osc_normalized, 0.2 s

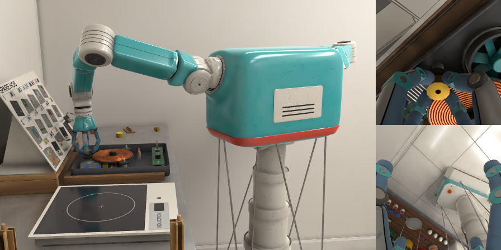R 391 -302 927, -1 1 -100, -93 37 1, 126, tips 0 -73 123, 72 0 123, 0 72 123, -72 0 123. L 288 579 864, -3 -3 -100, 97 -25 -2, 21, tips 0 15 123, 16 0 123, 0 -19 122, -18 0 122. Base. Camera -1120 860 1296, 88 -42 -24, -43 -90 0

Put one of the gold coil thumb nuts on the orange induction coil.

[0.000, 0.000, 0.000, 0.000, 0.000, 0.000, -1.00, 0.000, 0.000, 0.000, 0.000, 0.000, 0.000, 0.000, 0.000, 0.000, 0.000, 0.000, 0.000, 0.001, -0.006, 0.003, -0.008, -0.005, -0.614, 0.91, 0.000, 0.000, 0.000, 0.000, 0.000, 0.000, 0.000, 0.000, 0.000, 0.000, 0.000, 0.000, 0.000, 0.000, 0.000]
